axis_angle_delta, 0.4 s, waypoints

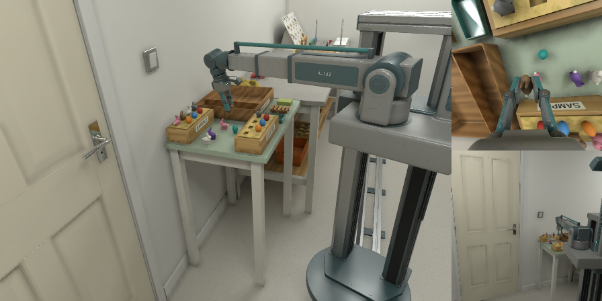R 8 -680 119, -17 13 -98, 98 15 -15, 23. Base. Camera 1067 265 680, -64 -59 -49, -65 76 -7

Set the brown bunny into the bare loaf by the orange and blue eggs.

position: 1.7 5.5 1.1; rotation: -0.01 -0.20 -0.98 29.5; gripper: 0.0
base: 0.0 0.0 0.0
